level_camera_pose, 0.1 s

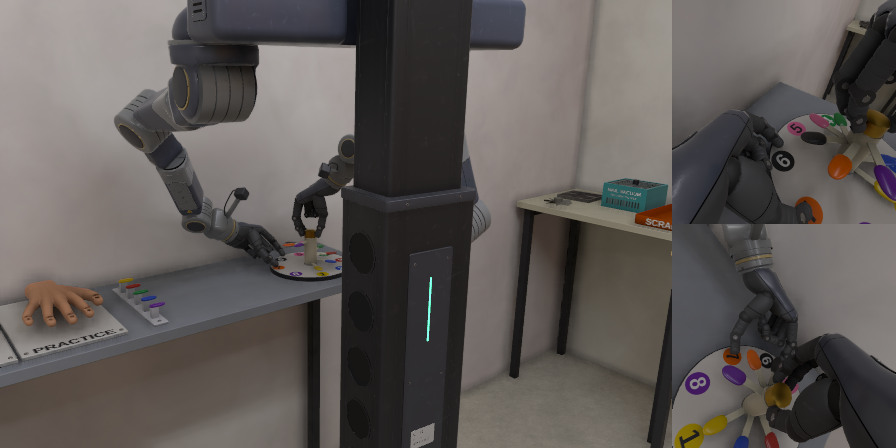R -57 396 1427, 0 100 0, -88 0 47, 23, tips 15 27 124, 24 66 125, 6 65 125, -10 41 66, -21 40 59. L -140 469 1438, 71 70 -8, -13 1 -99, 47, tips 17 -5 123, 15 -89 124, 6 -43 74, -10 -40 66, -21 -39 60. Base. Camera 1213, 0 26 97, 100 -1 0
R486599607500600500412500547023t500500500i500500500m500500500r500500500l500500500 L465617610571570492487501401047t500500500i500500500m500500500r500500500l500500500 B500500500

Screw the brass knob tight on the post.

R485599607501600500435500576005t503527490i498485496m500488495r500500497l500500498 L465620609570571491487500401052t495503500i496496499
